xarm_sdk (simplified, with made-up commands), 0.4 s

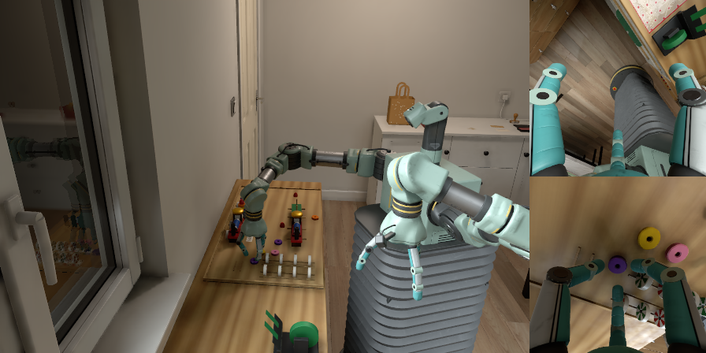R 557 -206 828, 0 0 -100, -93 38 0, 42, tips 0 -29 147, 25 15 147, -25 15 147. L 363 399 1131, 0 0 -100, 85 -52 0, 142, tips 0 82 147, 71 -41 147, -71 -41 147. Base. Camera 849 1094 1697, -23 -89 -39, -97 25 0
right.set_servo_cartesian([557.2, -205.6, 828.5, -179.8, 0.0, -112.3])
right.set_gripper_position(254)
right.move_thumb(0.0, -29.3, 146.9)
right.move_index(25.4, 14.5, 147.0)
right.move_middle(-25.3, 14.7, 146.8)
left.set_servo_cartesian([363.5, 399.3, 1131.1, 180.0, 0.2, 58.5])
left.set_gripper_position(850)
left.move_thumb(0.0, 82.0, 146.6)
left.move_index(71.1, -41.1, 146.5)
left.move_middle(-71.1, -41.0, 146.5)
base.move(0.0, 0.0, 0.0)

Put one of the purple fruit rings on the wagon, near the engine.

right.set_servo_cartesian([558.0, -204.8, 807.5, -179.7, 0.1, -112.3])
right.set_gripper_position(216)
right.move_thumb(0.0, -24.3, 146.9)
right.move_index(20.3, 12.5, 147.0)
right.move_middle(-21.3, 12.7, 146.8)
left.set_servo_cartesian([363.6, 399.4, 1131.0, 180.0, 0.2, 58.5])
